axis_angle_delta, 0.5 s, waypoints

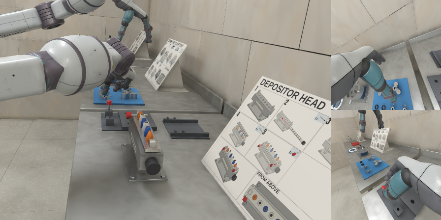R 644 -308 123, -17 61 -77, 94 32 5, 18, tips 21 31 154, 23 85 155, 9 55 93. L 820 -127 298, 0 0 -100, -100 0 0, 119, tips 21 13 152, 30 -130 154, 6 -130 154. Camera 207 -1337 399, 53 80 -29, 84 -53 9

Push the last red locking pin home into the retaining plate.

right position: -0.1 0.7 -1.9; rotation: 0.67 0.59 -0.46 6.9; gripper: 1.8; thumb: 0.0 0.0 0.0; index: 0.0 0.0 -0.1; middle: 0.0 0.0 0.0
left position: 0.0 0.0 0.0
